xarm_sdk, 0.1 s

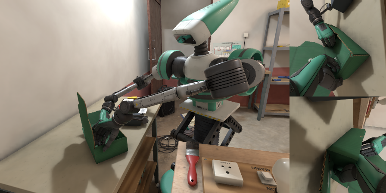R 575 -284 21, 81 -15 -57, 4 98 -19, 0, tips 16 43 122, 16 55 125, 3 50 125, -12 47 120, -28 49 109. L 598 -90 62, 58 5 -81, 6 99 10, 27, tips 14 -28 124, 21 -70 125, 4 -69 125, -12 -67 122, -27 -69 109. Base. Camera 781 480 456, -56 -77 -31, -80 60 -6
right.set_servo_cartesian([574.6, -284.1, 20.7, -161.5, 52.7, -167.6])
right.set_gripper_position(0)
right.move_thumb(16.0, 42.9, 122.5)
right.move_index(16.1, 55.4, 125.3)
right.move_middle(3.1, 50.1, 125.4)
right.move_ring(-11.8, 46.6, 119.8)
right.move_little(-27.8, 49.1, 109.4)
left.set_servo_cartesian([597.8, -90.0, 61.9, 173.0, 34.8, 172.5])
left.set_gripper_position(237)
left.move_thumb(14.3, -27.8, 123.5)
left.move_index(20.7, -70.4, 125.1)
left.move_middle(4.1, -68.9, 124.5)
left.move_ring(-12.4, -66.9, 121.7)
left.move_little(-27.5, -68.8, 108.8)
base.move(0.0, 0.0, 0.0)

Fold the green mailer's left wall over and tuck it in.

right.set_servo_cartesian([574.1, -283.7, 9.0, -161.4, 52.8, -167.2])
right.move_thumb(19.5, 71.7, 107.0)
right.move_index(19.9, 35.6, 116.5)
right.move_middle(4.8, 40.1, 119.5)
right.move_ring(-12.0, 46.7, 119.9)
right.move_little(-27.6, 49.0, 109.3)
left.set_servo_cartesian([599.3, -90.6, 59.9, 173.1, 34.5, 172.5])
left.set_gripper_position(231)
left.move_thumb(15.3, -27.8, 123.5)
left.move_index(20.7, -69.6, 125.1)
left.move_middle(4.1, -67.7, 124.5)
left.move_ring(-12.4, -64.5, 121.6)
left.move_little(-27.5, -66.5, 108.7)
base.move(0.0, 0.1, 0.0)
